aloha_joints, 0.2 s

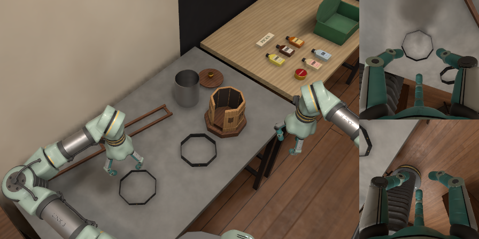R joints 112 26 -105 77 -102 106 -57, 574 -146 210, 2 5 -100, -30 -95 -5, 47, tips 0 -31 146, 27 16 147, -27 16 147. L joints 101 72 -86 117 -125 126 30, 393 383 164, 0 -1 -100, 88 48 0, 76, tips 0 48 147, 39 -23 147, -39 -23 146. Torso joints 310. Base. Camera -85 36 1131, 58 17 -80, 25 -97 -3
[1.762, 1.265, -1.497, 2.037, -2.174, 2.196, 0.522, 0.54, 0.000, 0.048, 0.147, 0.039, -0.023, 0.147, -0.039, -0.023, 0.146, 1.960, 0.448, -1.826, 1.342, -1.782, 1.841, -1.001, 0.33, 0.000, -0.031, 0.146, 0.027, 0.016, 0.147, -0.027, 0.016, 0.147, 0.310, 0.000, 0.000, 0.000]

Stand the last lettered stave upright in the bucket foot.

[1.729, 1.412, -1.501, 1.938, -2.241, 2.207, 0.671, 0.60, 0.000, 0.050, 0.147, 0.044, -0.025, 0.147, -0.044, -0.026, 0.147, 1.960, 0.448, -1.827, 1.340, -1.782, 1.842, -1.003, 0.33, 0.000, -0.032, 0.146, 0.027, 0.016, 0.147, -0.027, 0.016, 0.147, 0.310, 0.000, 0.000, 0.000]
